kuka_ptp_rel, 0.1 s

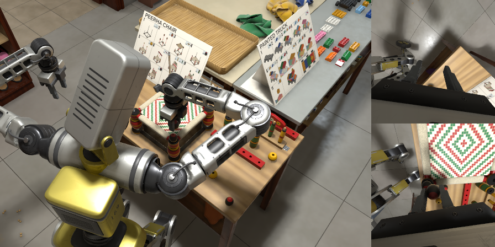R joints 109 38 -98 121 105 -86 4, 348 -111 924, 0 0 -100, 97 -24 0, 30. L joints 130 83 -117 115 -80 99 -54, 349 379 942, 0 0 -100, 100 5 0, 54. Torso joints 318. Base. Camera -367 -395 1899, 59 20 -78, 32 -95 0

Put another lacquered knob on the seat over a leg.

R: PTP_REL {A1 0.08, A2 -4.81, A3 0.09, A4 -3.60, A5 0.41, A6 0.41, A7 -3.19}
R: GRIP(21.5)
